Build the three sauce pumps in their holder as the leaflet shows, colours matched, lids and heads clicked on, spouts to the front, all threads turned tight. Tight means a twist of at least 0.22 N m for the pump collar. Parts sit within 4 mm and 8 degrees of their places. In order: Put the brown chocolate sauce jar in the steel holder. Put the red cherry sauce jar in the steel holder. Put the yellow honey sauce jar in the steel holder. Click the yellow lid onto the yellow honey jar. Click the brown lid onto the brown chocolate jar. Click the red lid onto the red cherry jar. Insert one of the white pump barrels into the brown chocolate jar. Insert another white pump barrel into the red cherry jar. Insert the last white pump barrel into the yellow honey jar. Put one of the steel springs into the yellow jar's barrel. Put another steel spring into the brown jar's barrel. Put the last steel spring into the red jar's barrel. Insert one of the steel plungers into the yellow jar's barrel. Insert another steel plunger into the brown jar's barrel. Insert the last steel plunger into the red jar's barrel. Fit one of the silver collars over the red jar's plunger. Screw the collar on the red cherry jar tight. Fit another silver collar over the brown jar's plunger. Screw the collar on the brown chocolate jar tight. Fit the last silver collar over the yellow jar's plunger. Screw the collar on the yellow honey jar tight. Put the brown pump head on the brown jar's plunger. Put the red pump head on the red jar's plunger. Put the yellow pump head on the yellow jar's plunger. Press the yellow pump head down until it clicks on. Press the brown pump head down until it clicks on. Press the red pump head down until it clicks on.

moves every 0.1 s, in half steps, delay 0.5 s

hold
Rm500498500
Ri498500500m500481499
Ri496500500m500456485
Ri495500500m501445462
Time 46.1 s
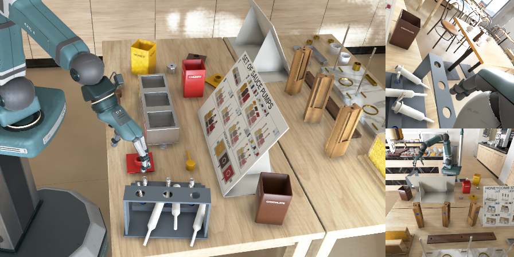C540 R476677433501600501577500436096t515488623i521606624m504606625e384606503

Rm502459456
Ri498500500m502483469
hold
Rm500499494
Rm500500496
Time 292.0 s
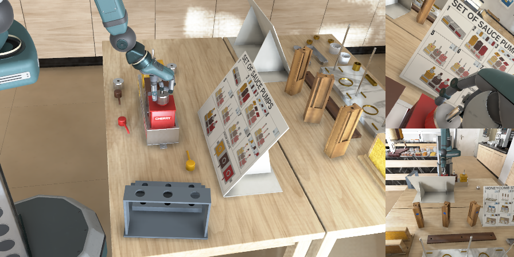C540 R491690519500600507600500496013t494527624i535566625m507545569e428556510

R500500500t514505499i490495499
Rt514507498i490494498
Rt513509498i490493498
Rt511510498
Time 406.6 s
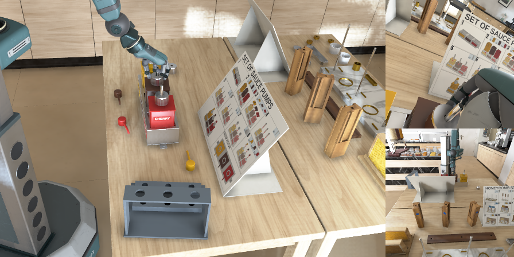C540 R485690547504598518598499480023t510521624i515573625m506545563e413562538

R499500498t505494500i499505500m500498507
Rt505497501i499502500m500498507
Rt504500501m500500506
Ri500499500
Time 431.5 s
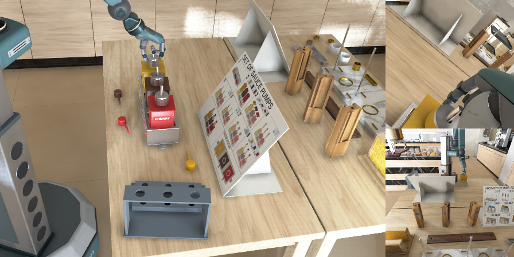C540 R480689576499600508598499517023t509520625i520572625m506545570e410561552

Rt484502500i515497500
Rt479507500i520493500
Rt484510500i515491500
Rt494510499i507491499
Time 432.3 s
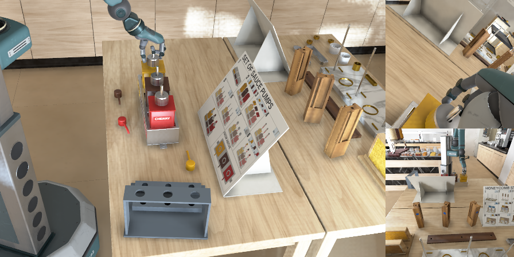C540 R479689576499600508598500517027t501517625i528574625m506545570e410561552

Rt510505500i494495499
Rt511505499i492496498
Rt512505499i491496498
Rt513506499i490495498
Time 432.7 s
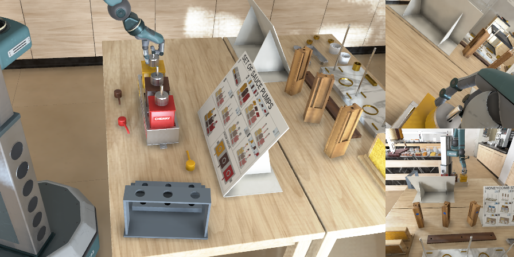C540 R479689576499600508598500517013t495526624i534565625m506545570e410561552

Rt513507498i490494498
Rt512509498i491492498
Rt510510498
Rt504500500i496500500
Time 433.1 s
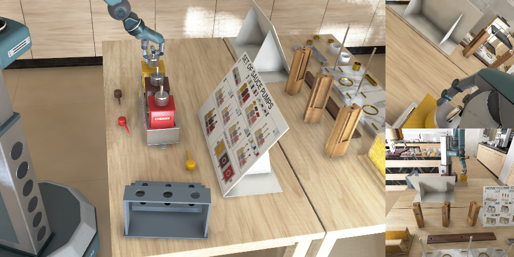C540 R479689576499600508598500517017t499523625i530567625m506545570e410561552

Rt502496499i498503500
Rt501495500i499504500
Rt495496500i503502500
Rt487500500i512499500
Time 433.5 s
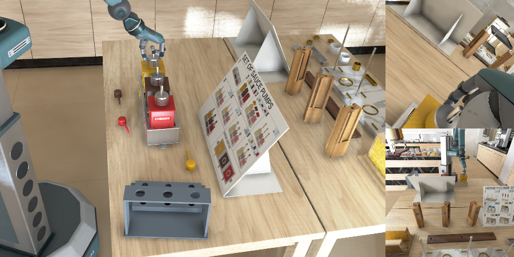C540 R480689577499600508598499517024t512520625i518573625m506545570e410561552

Rt480506500i519494500
Rt480509500i518491500
Rt489510500i510491500
Rt500511500i501491499
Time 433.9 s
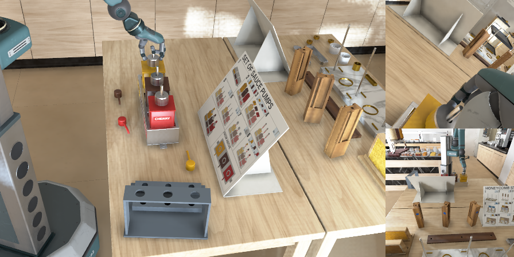C540 R479689576499600508598500517029t517517624i514576625m506545570e410561552

Rt507511500i495490498
Rt508510500i494491498
Rt508506500i494493498
Rt509505500i494494498
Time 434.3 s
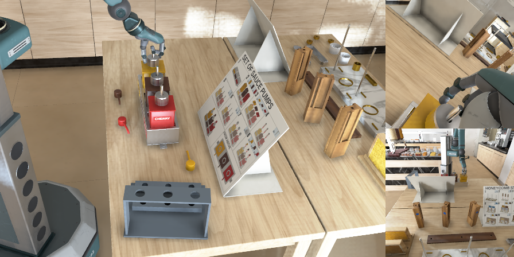C540 R479689576499600508598500517024t497519625i533572625m506545570e410561552

Rt511504500i493495498
Rt512504499i491496498
Rt514505499i490496498
Rt514506499i489494498
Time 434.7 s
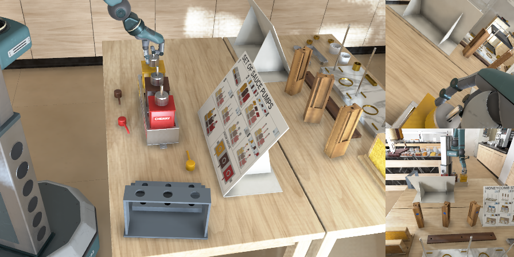C540 R479689576499600508598500517013t495527624i534565625m506545570e410561552

Rt514508498i491493498
Rt512509498i493491498
Rt509510498i496491499
Rt504498500i498501500
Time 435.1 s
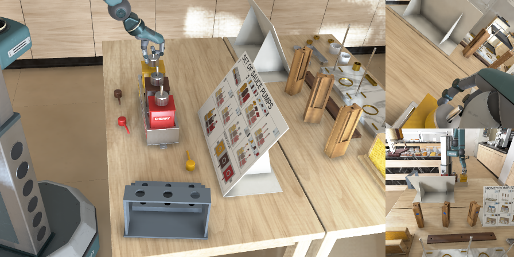C540 R479689576499600508598500517018t500523624i529568625m506545570e410561552

Rt502495500i499504500
R499502498t498495500i501503500
Rt490498500i508501500
Rt482503500i516496500
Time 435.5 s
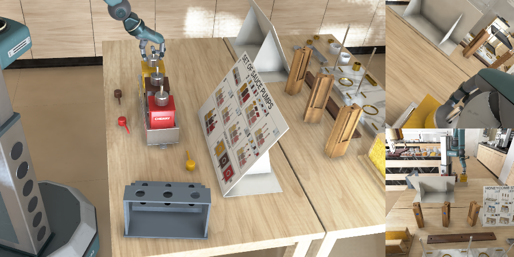C540 R480689576499600508598499517024t513519624i516573625m506545570e410561552

Rt479508500i519492500
Rt486510500i514491500
Rt496510500i505491499
Rt504511500i497490499
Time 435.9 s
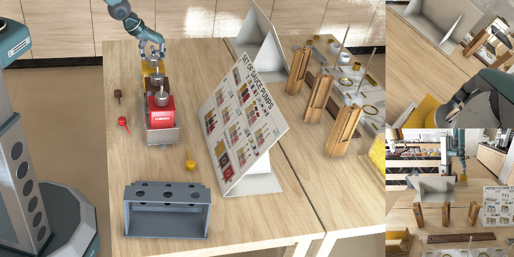C540 R479689576499600508598500517030t517516624i514577625m506545570e410561552

Rt507511500i494489498
Rt508507501i494493499
Rt509505500
Rt510505500i493495498
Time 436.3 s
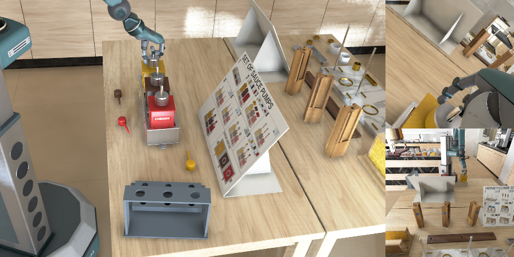C540 R479690576499600508598500517021t494521625i534570625m506545570e410561552

Rt512505499i492495498
Rt513505499i490496498
Rt514506499i490495498
Rt514507498i491494498
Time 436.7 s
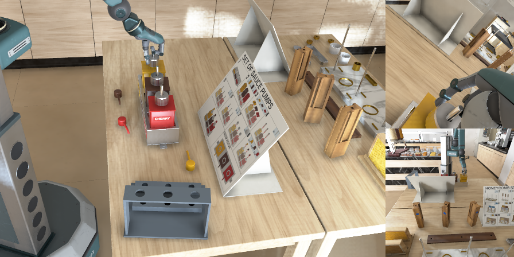C540 R479690576499600508598500517013t495527624i534565625m506545570e410561552

Rt512509498i492492498
Rt510510498
Rt505499500i496501500
Rt502496500i498504500
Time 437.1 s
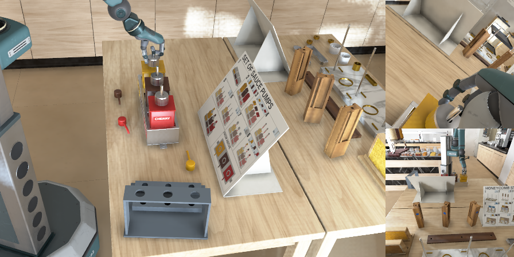C540 R479690576499600508598499517021t503521625i525570625m506545570e410561552

Rt501495500
Rt494497500i505502500
Rt486501500i514498500
Rt480506500i520493500
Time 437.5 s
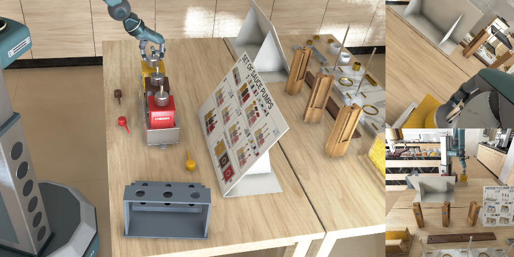C540 R480690576499600508598499517024t514520625i515573625m506545570e410561552

Rt482509499i517491500
Rt491510499i508491499
Rt500511500i499491499
Rt506511500i494490498
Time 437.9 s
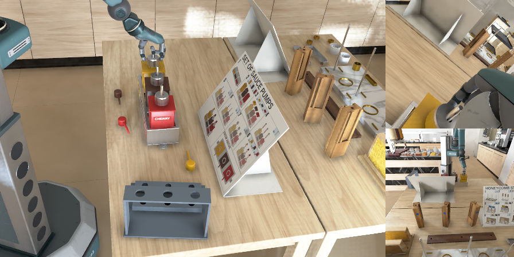C540 R479690576499600508598500517030t515515625i515577625m506545570e410561552

Rt508507501
Rt509506501i495493499
Rt510505500i494494498
Rt511505499i492495498
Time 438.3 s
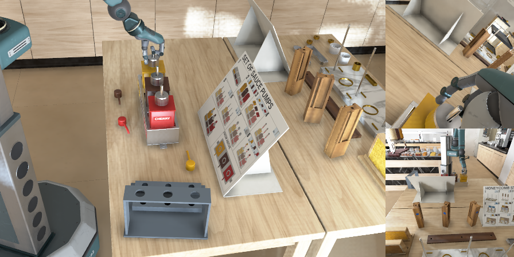C540 R479690576499600508598500517018t494523624i536568625m506545570e410561552

Rt512505499i490496498
Rt514505499i490495498
Rt514507498i490494498
Rt513508498i491492498
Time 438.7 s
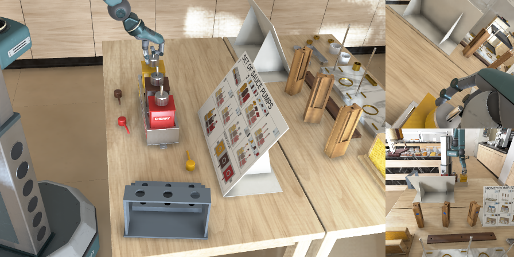C540 R479690576499600508598500517014t496526625i533565625m506545570e410561552

Rt510509498i493491498
Rt505500500i496500500
Rt502497500i498502500
Rt500495500i499504500
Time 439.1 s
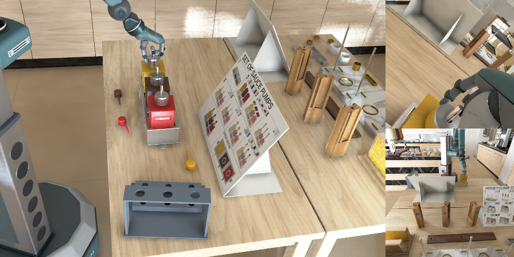C540 R479690576499600508598500517022t506521625i523571625m506545570e410561552

Rt497496500i502502500
Rt489499500i510500500
Rt481504500i518495500
Rt480509500i519492500
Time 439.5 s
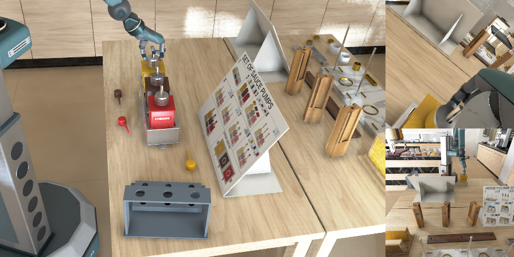C540 R480690576499600508598499517025t517520624i514574625m506545570e410561552

Rt487510499i512491499
Rt497510500i502491499
Rt505511500i496490499
R500502500t507510500i494490499
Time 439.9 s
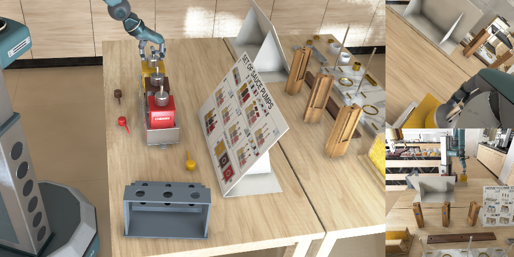C540 R479690576499600508598500517030t513515625i518577625m506545570e410561552

Rt509507501i495493499
Rt509505500i494494498
Rt511504500i493495498
Rt512504499i491496498
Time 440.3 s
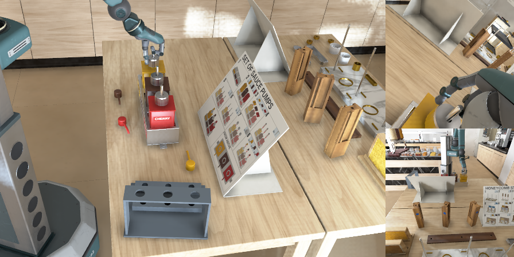C540 R479690576499600508598500517016t494525624i536567625m506545570e410561552

R500500500t513505499i490495498
Rt514506499i490495498
Rt514507498i491493498
Rt513509498i492492498
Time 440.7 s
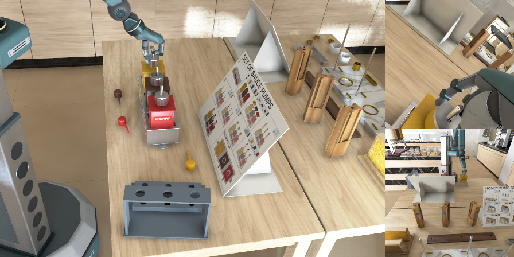C540 R479690576499600508598500517015t497526624i532566625m506545570e410561552

hold
Rt505498500i497501500
Rt502495500i499504500
Rt500495500
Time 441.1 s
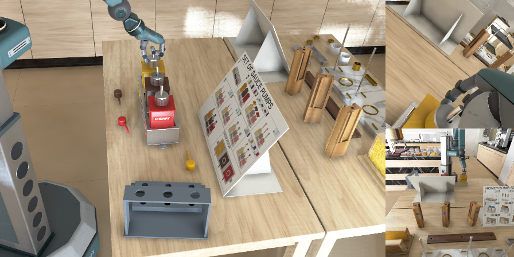C540 R480690576499600508598499517022t505521624i523571625m506545570e410561552

Rt493497500i507501500
Rt484502500i515497500
Rt479507500i520492500
Rt483510500i515491500
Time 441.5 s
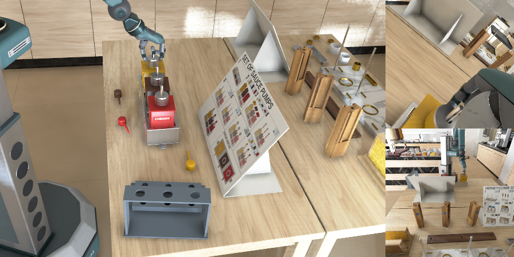C540 R480690576499600508598499517025t516519624i514574625m506545570e410561552

Rt493510500i506491500
Rt503511500i498490499
Rt507512500i494490498
Rt509508500
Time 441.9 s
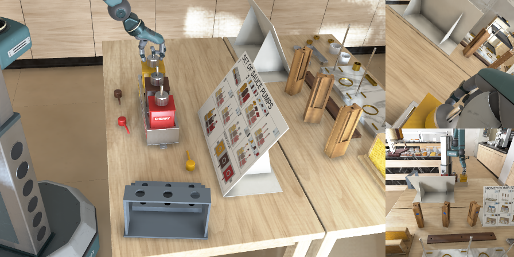C540 R479690576499600508598500517030t509515624i521577625m506545570e410561552

Rt509506500i495494498
R500500500t510505500i494495498
Rt511505500i492496498
Rt513505499i491496498
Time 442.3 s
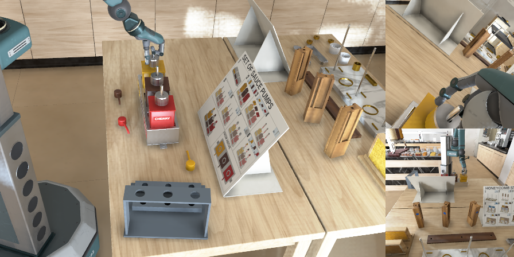C540 R479690576499600508598500517015t494525624i535565625m506545570e410561552

Rt514506499i490495499
Rt514507498i490494498
Rt513508498i491493498
Rt511510498i494491498
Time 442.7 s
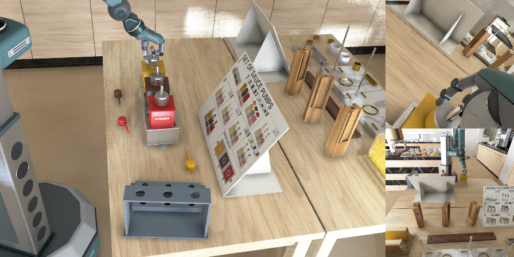C540 R479690576499600508598500517015t497525624i532566625m506545570e411561552

Rt505500500i496500500
Rt503497500i498503500
Rt501495500i499504500
Rt496496500i503502500
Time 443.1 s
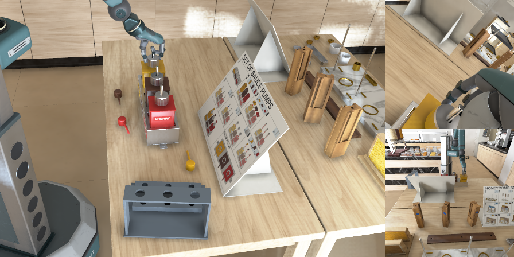C540 R480690576499600508598499517023t508520625i521572625m506545570e411561552

Rt487500500i512499500
Rt480505500i519494500
Rt481509499i519491500
Rt489510500i510491500
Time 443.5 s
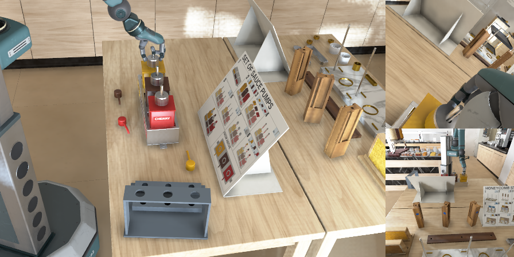C540 R479690576499600508598499517026t516518624i514575625m506545570e411561552

Rt499511500i500491499
Rt506511500i494490498
Rt508510500i494491498
Rt509506500i495493498
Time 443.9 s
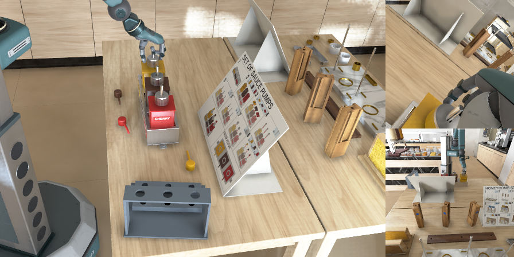C540 R479690576499600508598500517028t504516625i526575625m506545570e411561552

Rt509505500i494494498
Rt511504500i493495498
Rt512505499i491496498
Rt514505499i490495498
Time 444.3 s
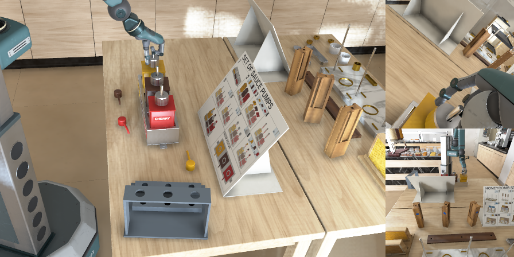C540 R479690576499600508598500517013t494527624i534565625m506545570e411561552

Rt514506498i490494498
Rt513508498i491493498
Rt511509498i493492498
Ri496491499
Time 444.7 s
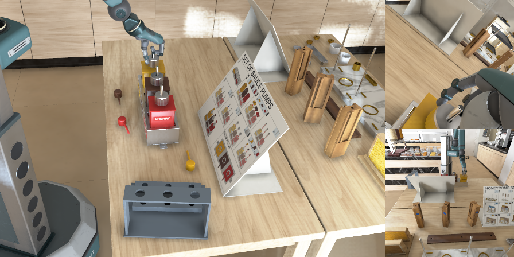C540 R479690576499600508598500517016t498524624i531567625m506545570e411561552

Rt503498500i497502500
Rt501495500i498504500
Rt498495500i501503500
R502502499t490497500i508501500
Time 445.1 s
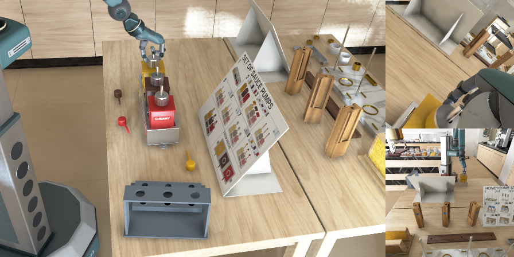C540 R479690577499600508598500517024t511520624i519572625m506545570e411561552

Rt482503500i516496500
R500500500t479508500i519492500
Rt486510500i514491500
Rt496510500i505491499
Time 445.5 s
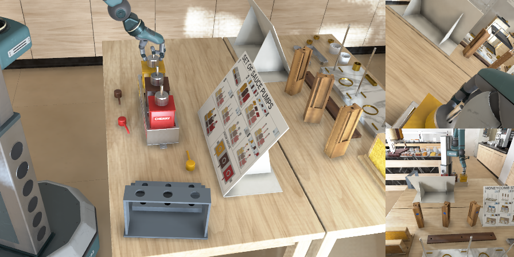C540 R479690576499600508598500517027t517518624i514576625m506545570e411561552

Rt504511500i497490499
Rt507511500i494490498
Rt508507501
Rt509505500i494494498
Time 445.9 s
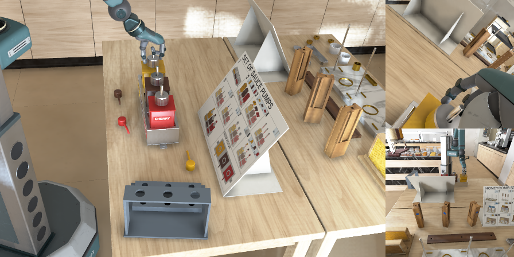C540 R480690576499600508598500517026t499518625i530574625m506545570e411561552

Rt510505500i493495498
Rt512505499i492496498
Rt513505499i491496498
Rt514506498i490495498
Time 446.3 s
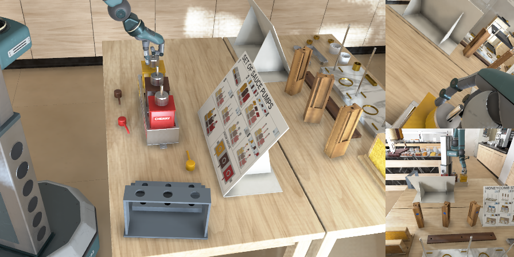C540 R479690576499600508598500517013t495527624i534565625m506545570e411561552

Rt514507498i490494498
Rt512508498i491492498
Rt510509499
Rt505499500i497500500
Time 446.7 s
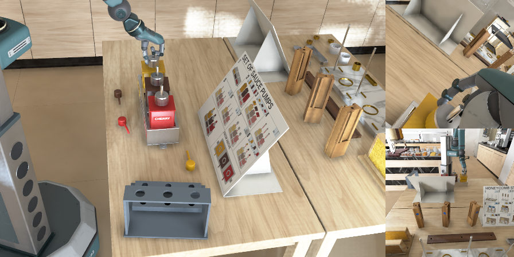C540 R479690576499600508598500517017t499524625i530568625m506545570e411561552

Rt503496500i499503500
Rt500496500i499504500
Rt494497500i505502500
Rt485501500i513498500
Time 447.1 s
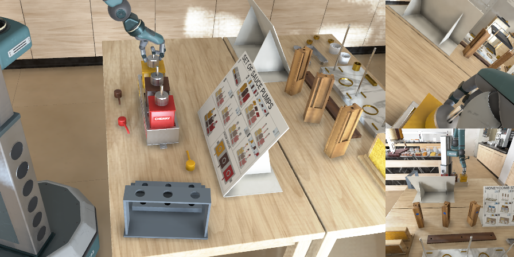C540 R480690577499600508598499517024t512520624i517573625m506545570e411561552

Rt480506500i520493500
Rt482509499i517491500
Rt491510500i508491500
Rt501511500i499491499
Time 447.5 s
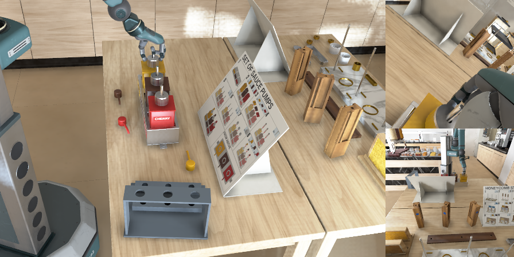C540 R479690576499600508598500517029t517516624i514577625m506545570e411561552

Rt506511500i494490498
Rt509508501
Rt509506501i495494499
Rt510505500i494495498
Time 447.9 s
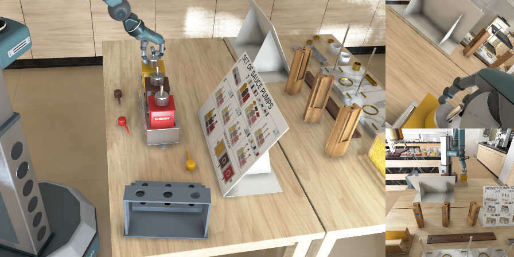C540 R479690576499600508598500517023t496520624i534571625m506545570e411561552

Rt511505499i492495498
R500502500t512505499i491496498
Rt513506499i490495499
Rt513507498i490494498
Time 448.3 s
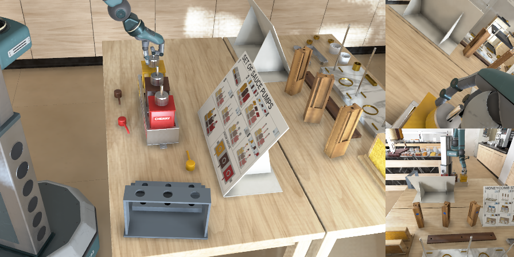C540 R479690576499600508598500517013t495527624i533565625m506545570e411561552

Rt513508498i491493498
Rt510509498i493491498
Rt505499500i495500500
R500500497t502497500i498502500
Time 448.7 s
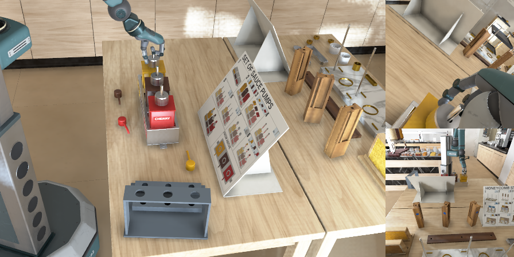C540 R479690576499600508598500517019t501522624i528569625m506545570e411561552

Rt500495500i499504500
Rt497496500i502502500
Rt489499500i510500500
Rt481504500i518495500
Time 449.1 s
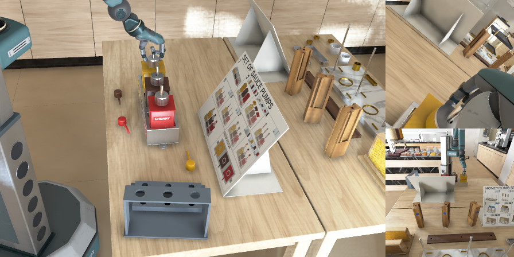C540 R479690577499600508598499517024t515520624i516573625m506545570e411561552

Rt479509500i519492500
Rt487510499i512491499
Rt497510500i502491499
Rt506511500i496490499
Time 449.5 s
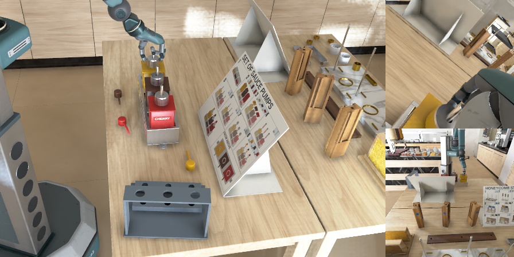C540 R479690576499600508598500517030t516516624i514577625m506545570e411561552

Rt508511500i494490498
Rt509507500i495493498
Rt509505500i494494498
R500500500t510504500i492495498
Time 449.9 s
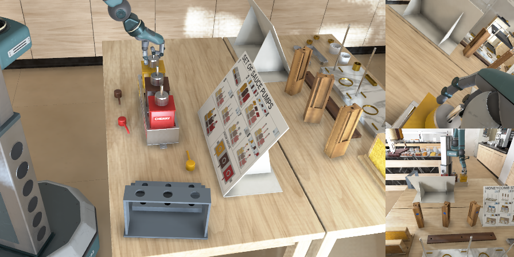C540 R479690576499600508598500517020t494522624i535570625m506545570e411561552

Rt511505499i491496498
Rt513505499i490495498
Rt514506498i490494498
Rt514508498i491493498
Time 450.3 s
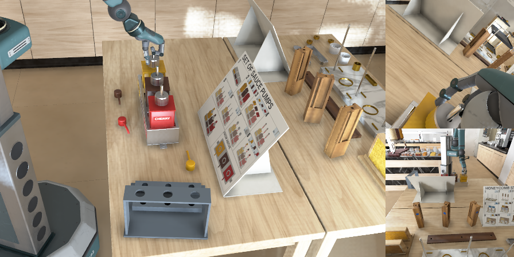C540 R479690576499600508598500517014t496526624i534565625m506545570e411561552

Rt512509498i492492498
hold
Rt503499500i497501500
Rt501495500i499504500
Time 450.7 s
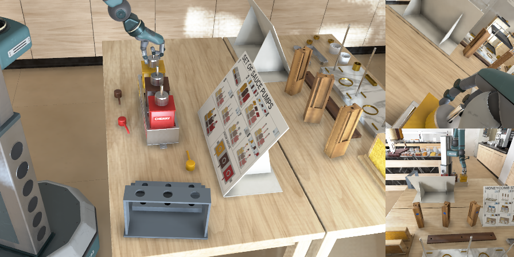C540 R480690576499600508598500517021t503522624i526570625m506545570e411561552

Rt499495500
Rt492497500i506501500
Rt484502500i515497500
Rt479507500i520493500
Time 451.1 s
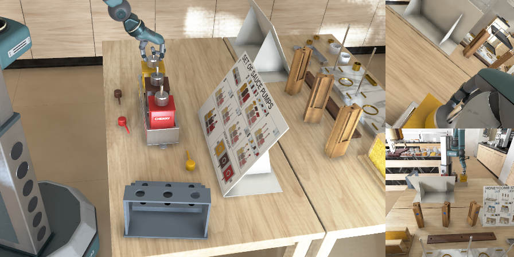C540 R480690577499600508598499517024t516520624i515573625m506545570e411561552

R500500500t484510500i516491500
Rt493510500i506491500
Rt503511500i498490499
Rt507511500i494489498
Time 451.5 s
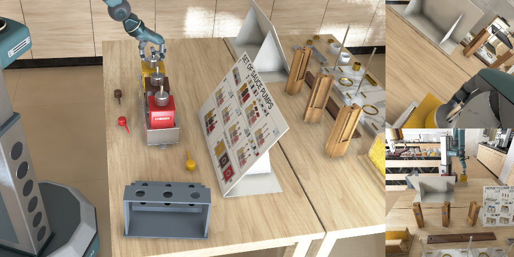C540 R479690576499600508598500517031t512515624i518577625m506545570e411561552

Rt509507501i495493499
Rt509506500i495494498
Rt510505500i493495498
Rt511505499i492495498
